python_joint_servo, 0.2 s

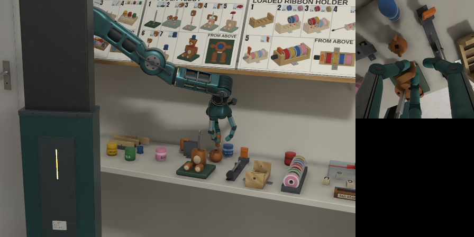R joints 88 47 32 46 -87 66, 203 -528 123, 15 -10 -98, -95 -30 -11, 27, tips 0 -20 152, 23 13 152, -16 10 154. Torso joints 758. Base. Camera -1573 -461 641, 97 6 -24, 6 -100 2
arm.servo_j([1.527, 0.820, 0.566, 0.811, -1.526, 1.159])
arm.gripper.move(0.027)
arm.move_thumb(0.000, -0.020, 0.152)
arm.move_index(0.023, 0.013, 0.152)
arm.move_middle(-0.016, 0.010, 0.154)
torso.move(0.758)
base.move(0.000, 0.000, 0.000)

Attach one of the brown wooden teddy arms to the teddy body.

arm.servo_j([1.614, 0.677, 0.808, 0.834, -1.604, 1.167])
arm.gripper.move(0.012)
arm.move_thumb(0.000, -0.016, 0.151)
arm.move_index(0.023, 0.014, 0.152)
arm.move_middle(-0.012, 0.007, 0.152)
